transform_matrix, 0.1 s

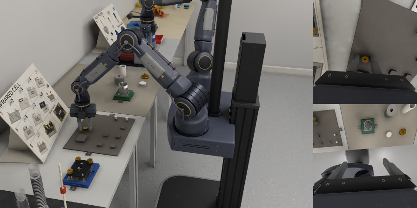R 329 -175 314, 0 0 -100, 0 -100 0, 110. L 549 164 16, 0 0 -100, -98 -21 0, 33. Base. Camera -25 1389 900, 17 -85 -50, -98 -20 1
right matrix: 1.000 0.000 -0.002 0.329 0.000 -1.000 0.000 -0.175 -0.002 0.000 -1.000 0.314; gripper: 0.110
left matrix: 0.214 -0.977 -0.002 0.549 -0.977 -0.214 0.001 0.164 -0.001 0.002 -1.000 0.016; gripper: 0.033
base: 0.000 0.000 0.000

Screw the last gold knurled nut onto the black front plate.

right matrix: 1.000 0.000 -0.001 0.329 0.000 -1.000 0.000 -0.175 -0.001 0.000 -1.000 0.314
left matrix: 0.215 -0.977 0.002 0.549 -0.977 -0.215 0.000 0.164 0.001 -0.002 -1.000 0.015
